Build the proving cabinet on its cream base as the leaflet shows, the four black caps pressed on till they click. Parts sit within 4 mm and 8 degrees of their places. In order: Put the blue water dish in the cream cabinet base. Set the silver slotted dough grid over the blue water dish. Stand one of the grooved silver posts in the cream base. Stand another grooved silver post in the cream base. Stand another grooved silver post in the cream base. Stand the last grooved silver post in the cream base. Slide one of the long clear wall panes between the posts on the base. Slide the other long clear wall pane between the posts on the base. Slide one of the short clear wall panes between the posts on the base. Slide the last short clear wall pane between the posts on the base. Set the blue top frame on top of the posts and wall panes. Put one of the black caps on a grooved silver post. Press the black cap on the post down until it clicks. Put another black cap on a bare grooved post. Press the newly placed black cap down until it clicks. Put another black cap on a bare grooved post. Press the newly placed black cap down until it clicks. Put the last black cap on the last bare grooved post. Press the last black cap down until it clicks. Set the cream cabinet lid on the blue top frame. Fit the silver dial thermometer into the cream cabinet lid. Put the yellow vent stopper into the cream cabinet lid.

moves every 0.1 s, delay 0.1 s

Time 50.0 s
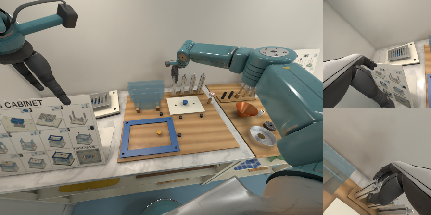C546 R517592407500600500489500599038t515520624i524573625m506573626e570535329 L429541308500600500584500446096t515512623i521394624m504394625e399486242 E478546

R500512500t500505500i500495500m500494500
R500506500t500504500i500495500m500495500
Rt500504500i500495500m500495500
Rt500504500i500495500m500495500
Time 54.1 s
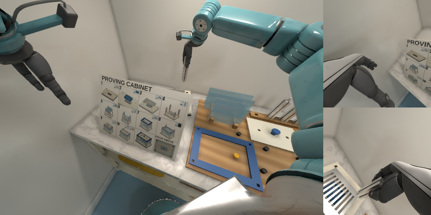C546 R529560394500600500500500600018t515529624i524563625m506563625e585521322 L429541308500600500584500446096t515512623i521394624m504394625e399486242 E478546

B517521551
B514516541
B510512530
B506507518
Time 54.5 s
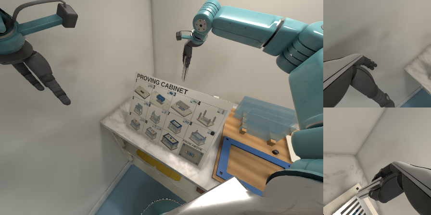C546 R529560394500600500500500600018t515529624i524563625m506563625e585521322 L429541308500600500584500446096t515512623i521394624m504394625e400486242 E478546

B502502507
hold
hold
hold
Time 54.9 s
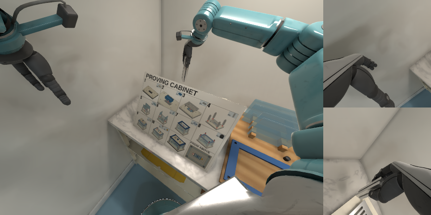C546 R529560394500600500500500600018t515529624i524563625m506563625e585521322 L429541308500600500584500446096t515512623i521394624m504394625e399486242 E478546

hold
hold
hold
R505506506500504500500
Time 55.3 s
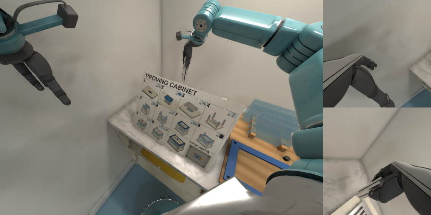C546 R529560394500600500500500600018t515529624i524563625m506563625e585521322 L429541308500600500584500446096t515512623i521394624m504394625e399486242 E478546

R511514513500509500500
R517522521500513500500
R521527525500516500500
R522530527500517500500
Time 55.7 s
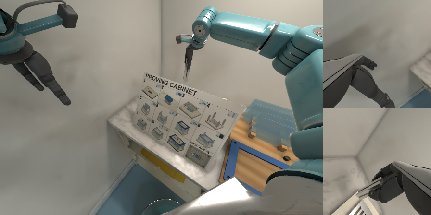C546 R533565399499600500511500599018t515529624i524563625m506563625e583524324 L429541308500600500584500446096t515512623i521394624m504394625e399486242 E478546

R521531526500517500500
R515532519501512499500
R509532510501507499500
R504527504e497509502
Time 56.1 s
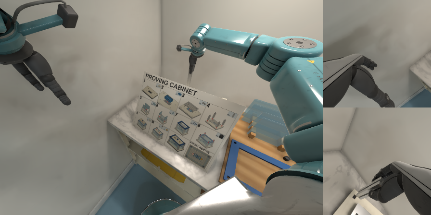C546 R541579409500600500533501594018t515529624i524563625m506563625e577529327 L429541308500600500584500446096t515512623i521394624m504394625e399486242 E478546

R501520501e499505501
R499511500
hold
hold
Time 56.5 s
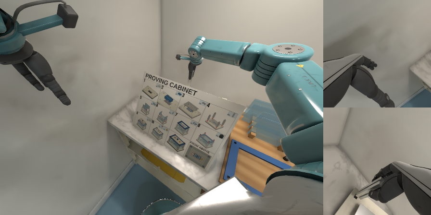C546 R542588410500600500535500594018t515529624i524562625m506563625e576532328 L429541308500600500584500446096t515512623i521394624m504394625e399486242 E478546

hold
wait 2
R501499500
hold
hold
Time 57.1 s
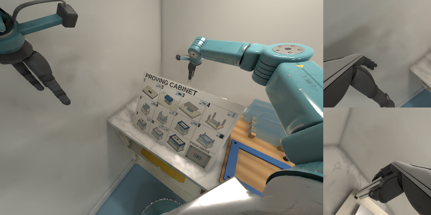C546 R542587410500600500535500594018t515529624i524562625m506563625e577532328 L429540308500600500584500446096t515512623i521394624m504394625e399486242 E478546

hold
R499501499
R499503498500501500500
R499505498500502500500
R499505499
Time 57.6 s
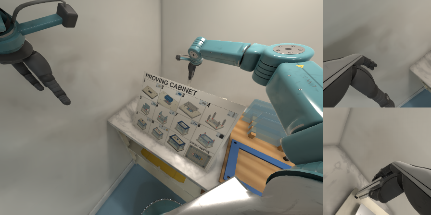C546 R542588410500600500536500593018t515529624i524563625m506563625e577533328 L429540308500600500584500446096t515512623i521394624m504394625e399486242 E478546

R499505500
R500505500
R500506500
R500506500
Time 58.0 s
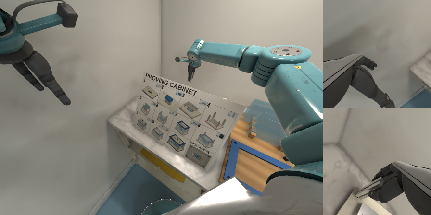C546 R542590410500600500537500593018t515529624i524562625m506563625e576534328 L429540308500600500584500446096t515512623i521394624m504394625e399486242 E478546

R500506500
R500505501
R501505501
R501505501
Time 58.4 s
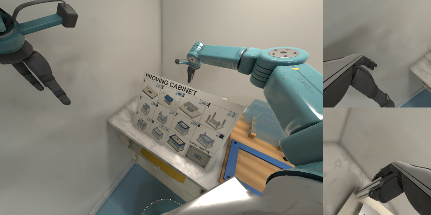C546 R542593410500600500537500593018t515529624i524562625m506563625e576535328 L429540308500600500584500446096t515512623i521394624m504394625e399486242 E478546

R501505500
R500503500
hold
hold
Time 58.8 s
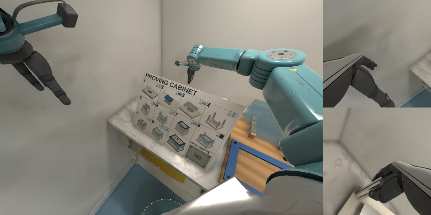C546 R542595410500600500537500593018t515529624i524562625m506563625e576536328 L429540308500600500584500446096t515512623i521394624m504394625e399486242 E478546

Rt500509498i500495499m500495499
Rt500502500i500499500m500499500
Rt500499500i500501500m500501500
Rt500499500i500502500
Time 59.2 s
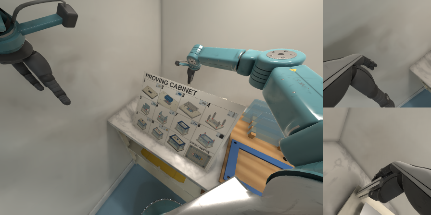C546 R542595410500600500537500593020t515528624i524563626m506563626e576536328 L429540308500600500584500446096t515512623i521394624m504394625e399486242 E478546

Rt500499500i500502500m500502500
Rt500498500i500503500m500502500
Rt500493500i500508500m500508500
Rt500494500
Rt501497500
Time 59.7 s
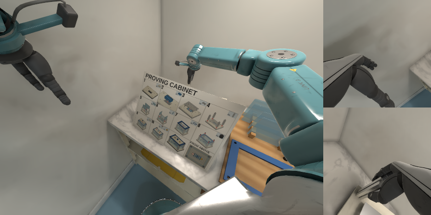C546 R542595410500600500537500593031t514523625i524569626m506569626e576536328 L429540308500600500584500446096t515512623i521394624m504394625e399486242 E478546

hold
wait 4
R500497500
R500488500
R500476500t500499500i500501500
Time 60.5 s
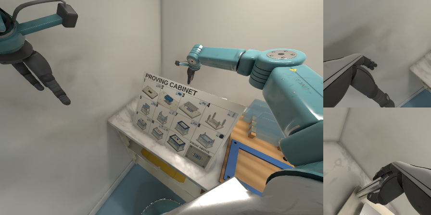C546 R542594410500600500537500593036t515521624i524572626m506573626e576536328 L429540308500600500584500446096t515512623i521394624m504394625e399486242 E478546

R500465500
R503461497e504482497
R511466489500497500500e518481491
R520475482500494500500e531487486
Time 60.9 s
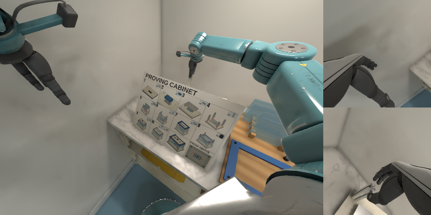C546 R542581410500600501537500593037t515521624i524573626m506573626e577530327 L429541308500600500584500446096t515512623i521394624m504394625e399486242 E478546

R525488478499493500500e536496483
R525498478499493500500
R521501481500494500500
R516501486500495500500
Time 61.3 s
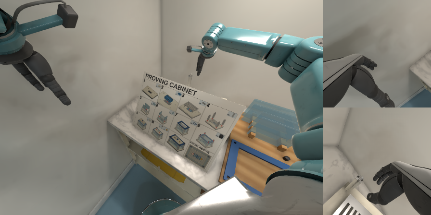C546 R552575402500600500528500596037t515521624i524573626m506573626e591528320 L429541308500600500584500446096t515512623i521394624m504394625e399486242 E478546

R508501493
hold
hold
R500500500
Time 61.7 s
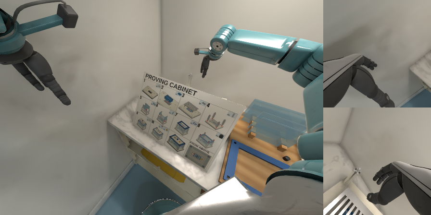C546 R556575398500600501524499597037t515521624i524573626m506573626e597529317 L429541308500600500584500446096t515512623i521394624m504394625e399486242 E478546

B499499498
B493496490
B484490477
B474484463
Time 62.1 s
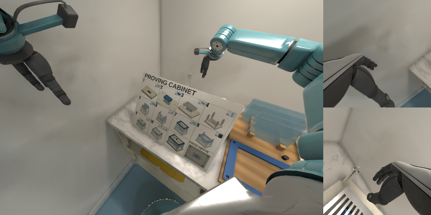C546 R556575398500600500524500597037t515521624i524573626m506573626e598529316 L430541308500600500584500446096t515512623i521394624m504394625e400486242 E478546

B466478450
B459475440
B454472434
B450471430
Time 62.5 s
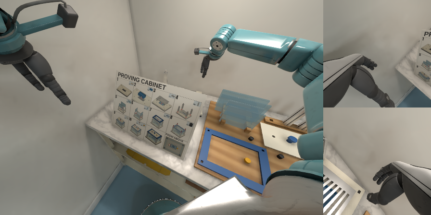C546 R556576398500600500524500597037t515521624i524573626m506573626e597529316 L429541308500600500584500446096t515512623i521394624m504394625e399486242 E478546

B450471428
B451472430
B455473435
B461476443
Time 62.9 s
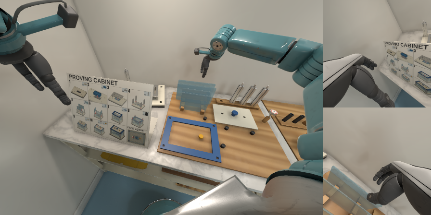C546 R556575398500600500524500597037t515521624i524573626m506573626e597529317 L429541308499600500584500446096t515512623i521394624m504394625e399486242 E478546

B469481454
B477486466
B486492480
hold
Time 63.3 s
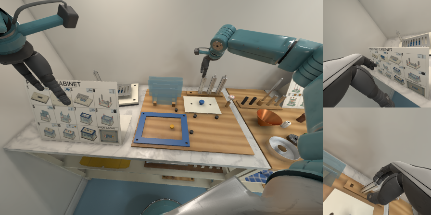C546 R556575398500600501524500597037t515521624i524573626m506573626e597529317 L429540308499600500584501446096t515512623i521394624m504394625e399486243 E478546

hold
hold
hold
hold
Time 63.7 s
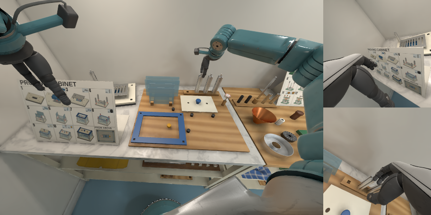C546 R556575398500600500524500597037t515521624i524573626m506573626e598529317 L429541308500600500584500446096t515512623i521394624m504394625e400486242 E478546

hold
hold
hold
hold
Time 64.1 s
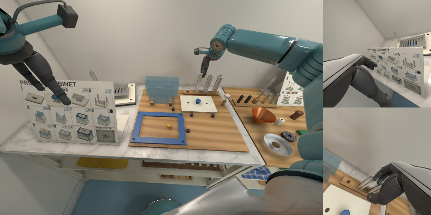C546 R556575398500600500524500597037t515521624i524573626m506573626e597529317 L429541308500600500584500446096t515512623i521394624m504394625e399486242 E478546

R503498513500496500500
R506498526500492500500
R507503532500491500500
R507510531500491500500
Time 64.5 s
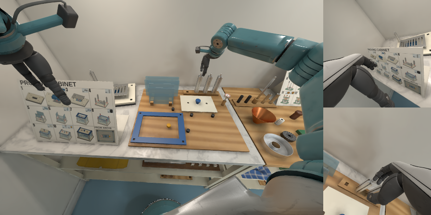C546 R557575403500600500518500598037t515521624i524573626m506573626e595529319 L429541308500600500584500446096t515512623i521394624m504394625e399486242 E478546

R505516520
R502518508501498500500
R500511502501499500500
hold
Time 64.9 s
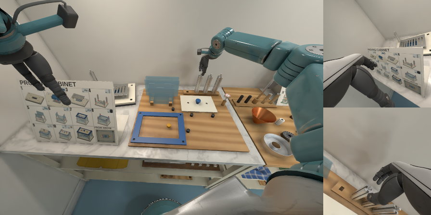C546 R559581412500600500510500600037t515521624i524573626m506573626e590532322 L429541308500600500584500446096t515512623i521394624m504394625e399486242 E478546

hold
hold
hold
hold
R500510500
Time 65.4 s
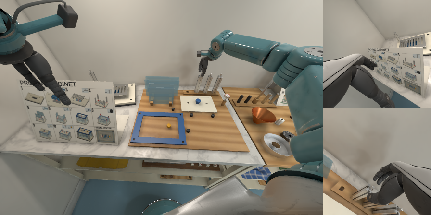C546 R559582412500600500509500600037t515521624i524573626m506573626e590532322 L429541308500600500584500446096t515512623i521394624m504394625e399486242 E478546

R499521500500499500500
R499528500500498500500
R499528500500497500500t500503500i500496500m500496500
R500523500t500505500i500494500m500494500e500506499
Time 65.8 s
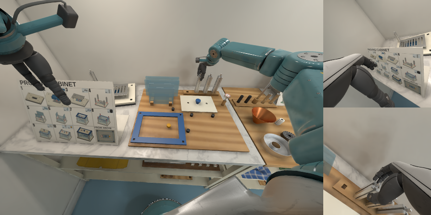C546 R559590412500600500508500600037t515521624i524573626m506573626e590535322 L429541308500600500584500446096t515512623i521394624m504394625e399486242 E478546

R500516500500499500500t500505500i500494500m500494500e499503500
R500508500t500505500i500493500m500494500
Rt500504500i500494500m500494500
R500501500t500504500i500493500m500494500
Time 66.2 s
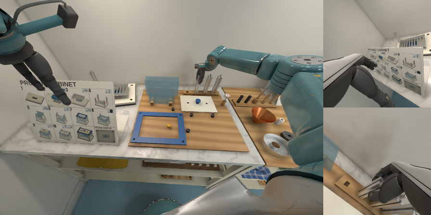C546 R559596412500600500506500600023t515527624i524565626m506565626e589537323 L429541308500600500584500446096t515512623i521394624m504394625e399486242 E478546

Rt499500500i500493499m500499499
Rt500504499i499497499m500497498
Rt501511497i499497498m500495497
Rt502517496i499495498m500493498
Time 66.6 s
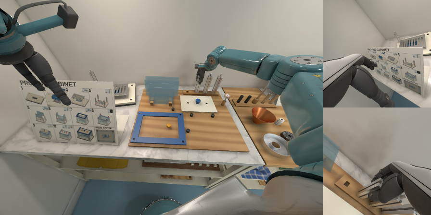C546 R559596412500600500506500600020t515526625i524561626m506562625e589538323 L429541308500600500584500446096t515512623i521394624m504394625e399486242 E478546

Rt502516496i499494498
R500498500i499493498m499493498
R500488500m499492497
R500476499
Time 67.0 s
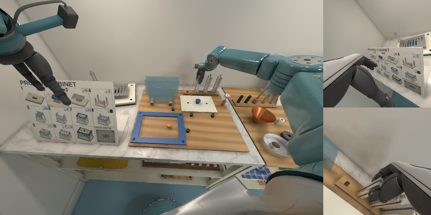C546 R559596412500600500506500600019t515528624i524562625m506562626e589538323 L429541308500600500584500446096t515512623i521394624m504394625e399486242 E478546

R501464495
R502456490500501500500
R504454484500502500500
R504455480500503500500e516483487
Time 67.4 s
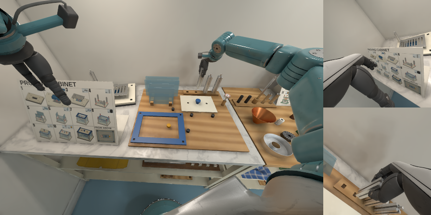C546 R559580409500600500507500600019t516528624i524562625m506562626e592533321 L429541308500600500584500446096t515512623i521394624m504394625e399486242 E478546

R504461480500503500500e514484488
R504466482
R503473486499502500500
R502479489
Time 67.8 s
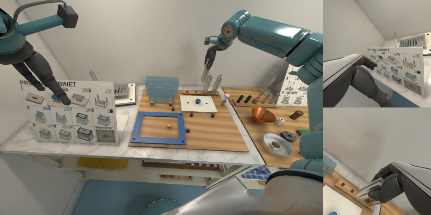C546 R561564401500600501510499599019t516528624i524562625m506562626e598527316 L429541308500600500584500446096t515512623i521394624m504394625e399486242 E478546

R501489494
hold
hold
hold
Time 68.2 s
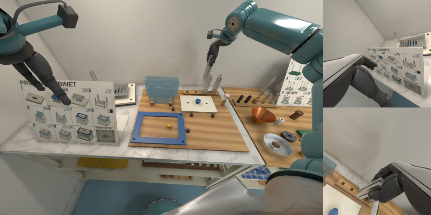C546 R562560399500600500512500599019t516528624i524562625m506562626e599525315 L429541308500600500584500446096t515512623i521394624m504394625e399486242 E478546

hold
hold
hold
R499500500
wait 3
B503503504
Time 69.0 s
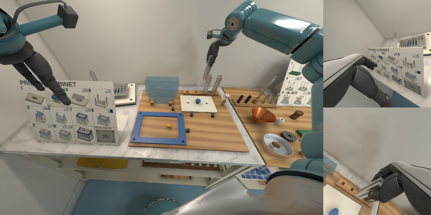C546 R561560399500600500512500599019t516528624i524562625m506562626e599525315 L429541308500600500584500446096t515512623i521394624m504394625e399486242 E478546

B511510516
B521519532
B530528547
B537536558
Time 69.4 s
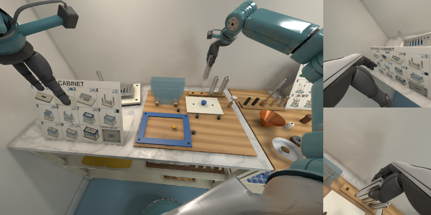C546 R561560399499600500511500599019t516528624i524562625m506562626e598526315 L429540308499600500584501446096t515512623i521394624m504394625e398486243 E478546

B541540564
B541540564
R500499500 B538537560
B533532551
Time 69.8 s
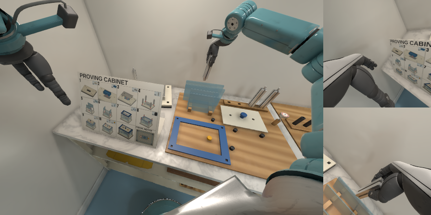C546 R561560399500600500511500599019t516528624i524562625m506562626e599525314 L429541308500600500584500446096t515512623i521394624m504394625e399486242 E478546

B524523538
B514513522
hold
hold
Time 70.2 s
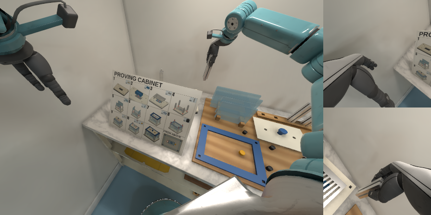C546 R562560399501600500512500599019t516528624i524562625m506562626e600525314 L430541308500600500584500446096t515512623i521394624m504394625e400486242 E478546

hold
hold
hold
hold
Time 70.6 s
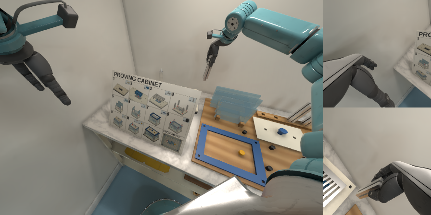C546 R561560399500600500512500599019t516528624i524562625m506562626e599525315 L429541308500600500584500446096t515512623i521394624m504394625e399486242 E478546

hold
hold
hold
R497507506501501500500
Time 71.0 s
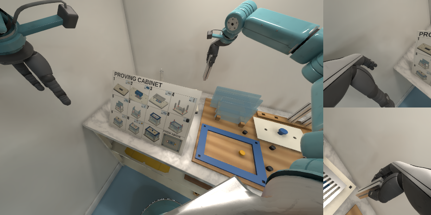C546 R561560399500600500511500599019t516528624i524562625m506562626e599525315 L429541308500600500584500446096t515512623i521394624m504394625e399486242 E478546

R494516512501502500500
R490525519502503499500
R488529524503503499500
R488532524503503500500
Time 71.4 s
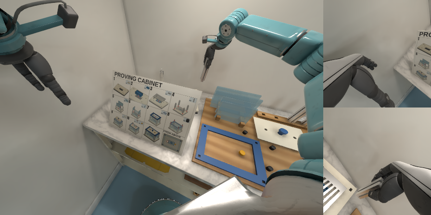C546 R559566404500600501514499599019t516528624i524562625m506562626e595527318 L429541308500600500584500446096t515512623i521394624m504394625e399486242 E478546

R489533520502503500500
R493532513
R497529506501501500500
R500523502e499506501
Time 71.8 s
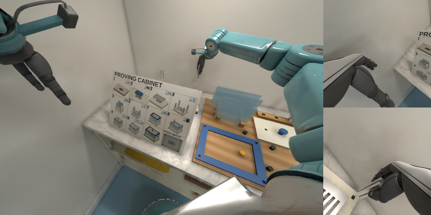C546 R555580412501600504518496598019t516528624i524562625m506562626e588532323 L429541308500600500584500446096t515512623i521394624m504394625e399486242 E478546

R500516500t500515496m500493498
R499508500
hold
hold
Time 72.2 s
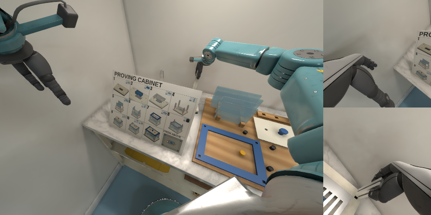C546 R555588413501600504518496598019t515528624i524562625m507562626e587534323 L429541308500600500584500446096t515512623i521394624m504394625e399486242 E478546

hold
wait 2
R501499499
hold
hold
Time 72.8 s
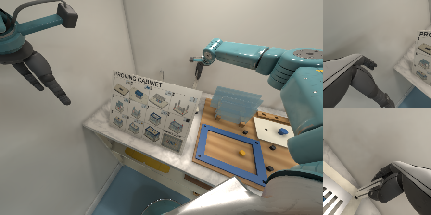C546 R555588413501600504518496598018t515528624i524562625m507562626e587534323 L429541308500600500584500446096t515512623i521394624m504394625e399486242 E478546

R500500500
hold
R500500500500500499500
R500502501500502497500t502515496m499492496
R500504501499505495500
R500506501
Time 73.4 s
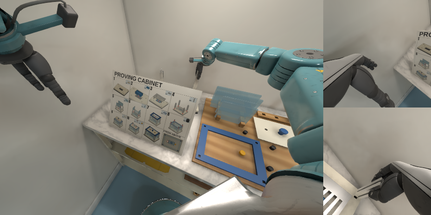C546 R555588413503600504519495598018t515528624i524562625m507562626e587534324 L429541308500600500584500446096t515512623i521394624m504394625e399486242 E478546

R500506500
R500505500
R500505500
R499505500
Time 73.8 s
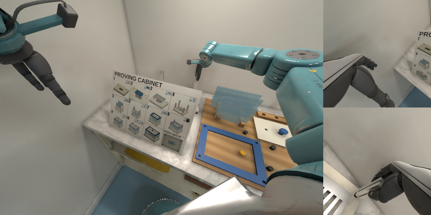C546 R555591413506600503522495597018t515528624i524562625m506562626e585535325 L429541308500600500584500446096t515512623i521394624m504394625e399486242 E478546

R500505500
R500506500
R501508500
R501500500
